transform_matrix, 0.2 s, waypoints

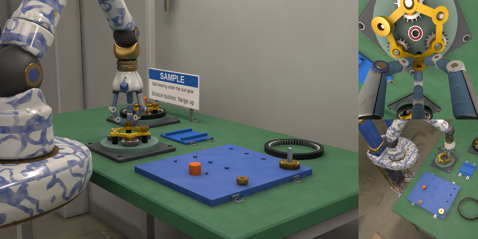R 474 195 894, 1 0 -100, -33 95 0, 20, tips 0 -17 145, 18 10 145, -14 8 145. Base. Camera -350 -1003 1223, 63 74 -22, 76 -65 0
matrix: -0.945 -0.327 0.007 0.474 -0.327 0.945 0.000 0.195 -0.006 -0.002 -1.000 0.894; gripper: 0.020; thumb: 0.000 -0.017 0.145; index: 0.018 0.010 0.145; middle: -0.014 0.008 0.145
base: 0.000 0.000 0.000

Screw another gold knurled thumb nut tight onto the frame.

matrix: -0.985 0.172 0.006 0.473 0.172 0.985 -0.003 0.196 -0.006 -0.002 -1.000 0.894; gripper: 0.005; thumb: 0.000 -0.002 0.137; index: -0.003 -0.001 0.133; middle: 0.007 -0.004 0.132
